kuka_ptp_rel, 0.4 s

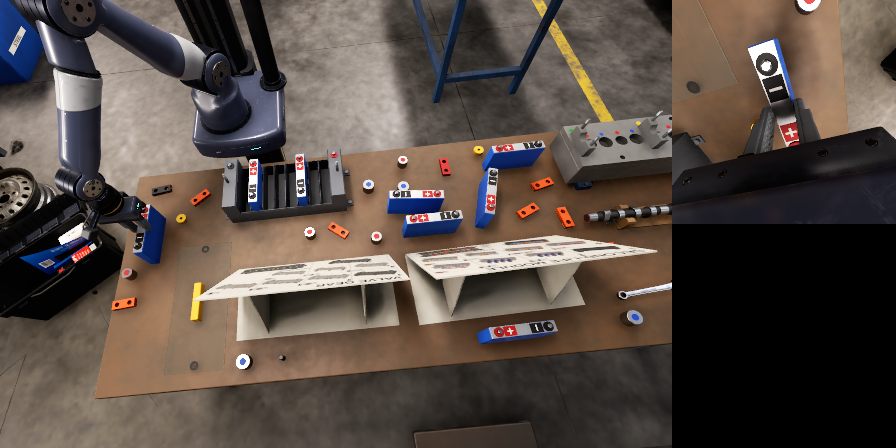R joints 32 40 95 0 44 -31, 423 -226 947, 0 0 -100, -1 -100 0, 26. Torso joints 578. Base. Camera 884 325 1756, -44 -2 -90, 9 99 -7

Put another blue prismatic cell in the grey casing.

PTP_REL {A1 -1.23, A2 -4.76, A3 1.60, A4 -0.01, A5 3.14, A6 1.24}
GRIP(0.0)
